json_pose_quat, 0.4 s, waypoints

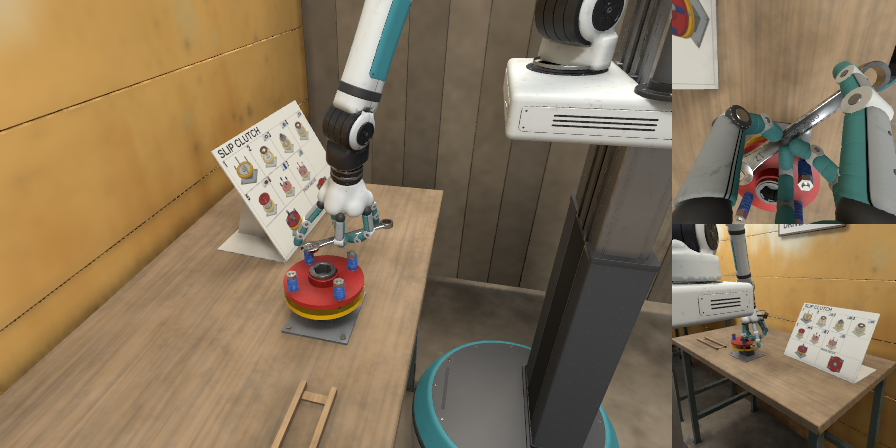R 447 269 115, 11 -13 -99, -65 74 -17, 13, tips 0 -16 134, 88 -28 145, 8 11 134, -5 12 133, -88 -29 146. Base. Camera 216 975 591, 28 -81 -51, -95 -30 -4
{"arm": {"position": [0.447, 0.269, 0.115], "rotation": [0.029, -0.352, 0.932, -0.078], "gripper": 0.013, "thumb": [0.000, -0.016, 0.134], "index": [0.088, -0.028, 0.145], "middle": [0.008, 0.011, 0.134], "ring": [-0.005, 0.012, 0.133], "little": [-0.088, -0.029, 0.146]}, "base": [0.000, 0.000, 0.000]}

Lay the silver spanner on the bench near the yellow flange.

{"arm": {"position": [0.448, 0.265, 0.117], "rotation": [0.036, -0.399, 0.912, -0.085], "gripper": 0.000, "thumb": [0.000, -0.009, 0.130], "index": [0.089, -0.029, 0.145], "middle": [0.007, 0.007, 0.130], "ring": [-0.006, 0.008, 0.130], "little": [-0.089, -0.028, 0.146]}}
